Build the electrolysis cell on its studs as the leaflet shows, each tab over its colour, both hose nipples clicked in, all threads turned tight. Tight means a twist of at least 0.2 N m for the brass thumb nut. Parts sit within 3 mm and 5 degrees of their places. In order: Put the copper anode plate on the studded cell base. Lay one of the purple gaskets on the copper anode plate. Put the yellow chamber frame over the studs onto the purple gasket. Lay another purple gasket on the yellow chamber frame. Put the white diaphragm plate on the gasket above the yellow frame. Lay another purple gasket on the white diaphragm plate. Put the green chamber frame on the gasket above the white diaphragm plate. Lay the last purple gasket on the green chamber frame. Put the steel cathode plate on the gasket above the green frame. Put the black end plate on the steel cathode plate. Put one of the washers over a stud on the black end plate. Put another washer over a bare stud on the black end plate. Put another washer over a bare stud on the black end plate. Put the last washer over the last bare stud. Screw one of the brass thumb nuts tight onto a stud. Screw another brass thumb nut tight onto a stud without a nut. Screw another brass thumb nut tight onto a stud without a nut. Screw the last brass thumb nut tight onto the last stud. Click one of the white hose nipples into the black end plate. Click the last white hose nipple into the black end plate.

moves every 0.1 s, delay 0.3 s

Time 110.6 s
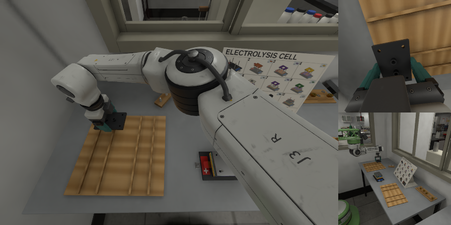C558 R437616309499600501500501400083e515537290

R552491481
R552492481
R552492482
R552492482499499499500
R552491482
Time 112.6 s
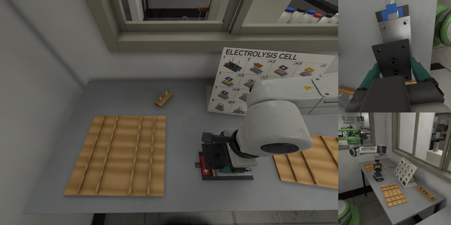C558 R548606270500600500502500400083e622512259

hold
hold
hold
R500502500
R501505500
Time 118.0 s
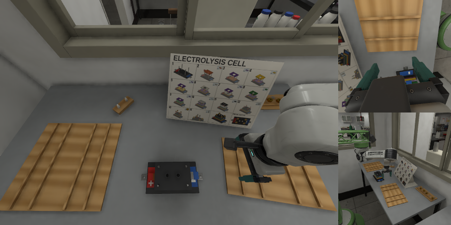C558 R562604266500600500501500400094e632507246

B512444499
B511450499
B510456500
B509463500
B507471500
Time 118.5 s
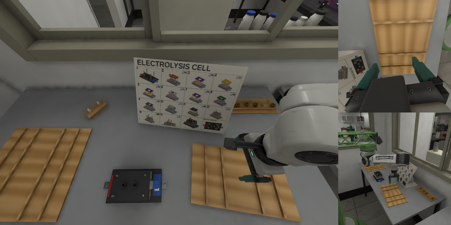C559 R561605266500600500501500400094e631507246

B504479500
B502487500
hold
hold
hold
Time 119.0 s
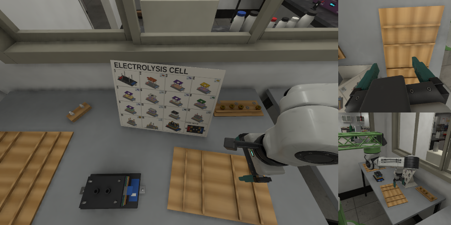C559 R561603266500600500501500400094e631505246

hold
R502503513500493500460
R505506527500486500460
R507509540500480500460
R509511549500475500500
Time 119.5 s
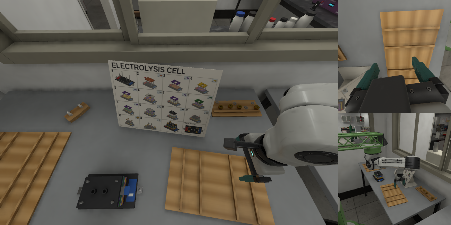C558 R557605265500600500500500400094e628507245

R509512554500473500460
R510512554501473500460
R510512554501473500460
R510512554500472500462
R509512554500472500500
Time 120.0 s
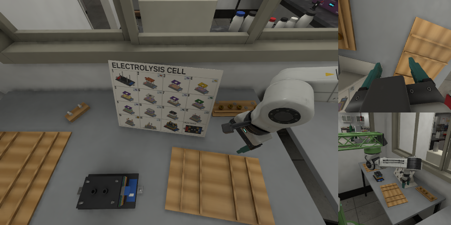C558 R562610287500600499538499407072e625511252

R510512554501472500500
R510511554501472500500
R509511553501473500500
R505512552501473500500
R500512549501475500500
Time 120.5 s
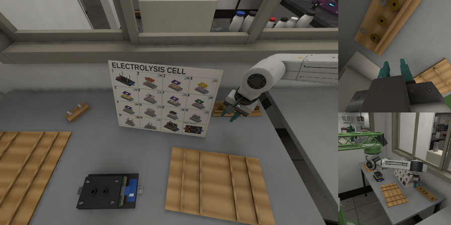C558 R567616316500600499579500438027e618522262

R494509539501482500500
R491506527501490500500
R494503513501495499500
R498501504
R500499500
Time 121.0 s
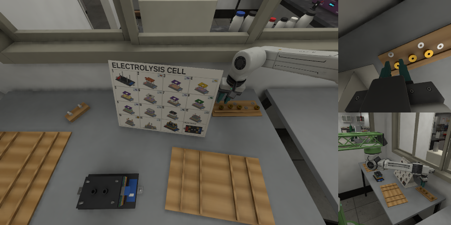C558 R569623342499600499598500479025e605533275

hold
hold
hold
hold
R501499500
hold
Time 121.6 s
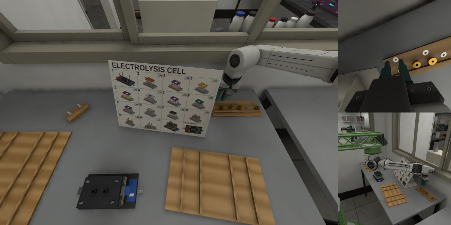C558 R567623346500600500599500483025e602534277

hold
R500500500
hold
R500503499
R501509498
R502514498
R501515499
R500512500
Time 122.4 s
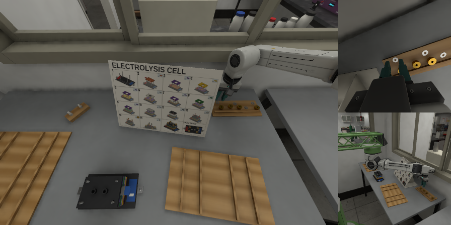C558 R568624346500600500599500483025e602535277

R500509500
R500505500
hold
hold
R500501500500500500489
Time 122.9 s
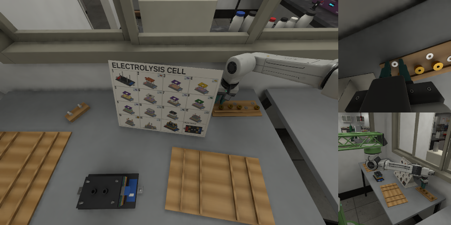C558 R568631345500600500599500483025e601539277

hold
hold
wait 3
R501496499
R501486499
R502478493
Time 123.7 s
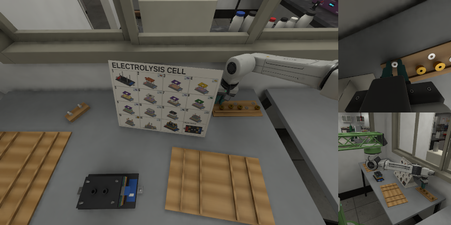C558 R568631345500600500599500483017e601539277

R505476482
R509481470
R512488459
R515493451
R516493448
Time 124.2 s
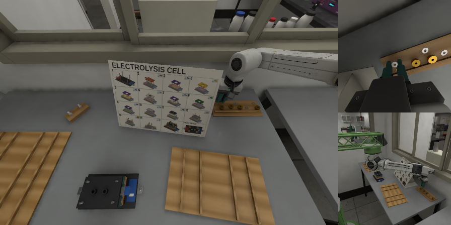C558 R569623342500600500599500483017e606533274

R511493447
R504493446
R490492450
R473492457
R460493466
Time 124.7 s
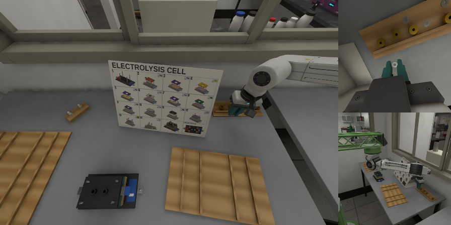C558 R576618316500600501599500483017e622524258

R453493472
R450493476
R450493477
R450493477
R450493477
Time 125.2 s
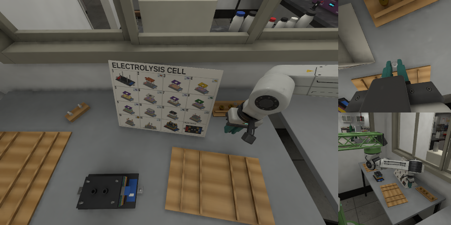C558 R561614295500600500599500483017e623517256

R450493477
R450493477
R450494477
R450493477500500501500
R450493476
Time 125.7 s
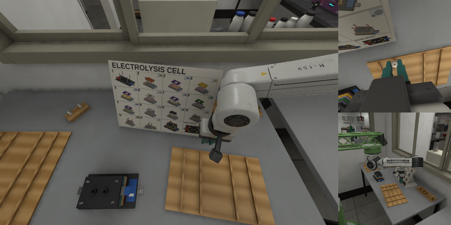C558 R533611283500600500599500483017e608517273

R450493476
R450494477
R450493477
R450494477
R450495477
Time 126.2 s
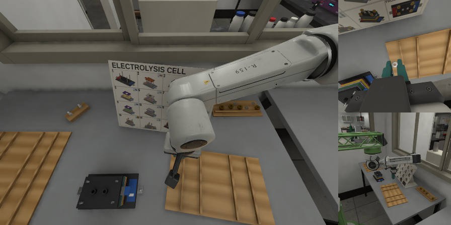C558 R506607270500600500598500483017e582520289

R450496477
R450497477
R450498477
R450499476
R450500476
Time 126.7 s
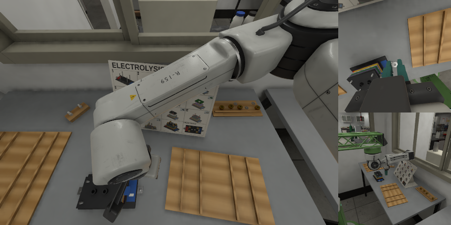C558 R479605258500600500598500483017e549523295

R450500477
R451499478
R452499478
R459500480
R469500485
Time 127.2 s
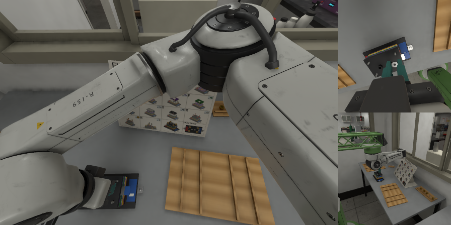C558 R452604246500600500599500483017e518527291

R481499492
R492499497
hold
hold
R501505500
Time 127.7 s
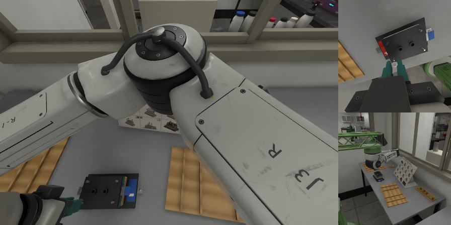C558 R432604237500600500599500483017e499528282

R501510500
R501512500
R502511500
R501509501
R501506501
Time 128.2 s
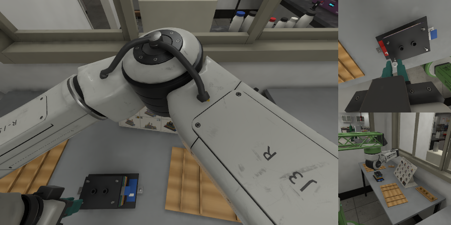C558 R432606237500600500599500483017e499530282

R500504500
R500504500
R500506500e501508500
R500507500
hold
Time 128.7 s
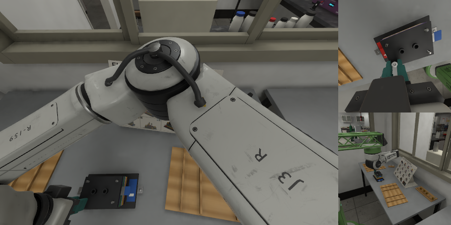C558 R432611237500600500599500483017e499532282

hold
R500501500500500500510
R500501500500500500508
hold
hold
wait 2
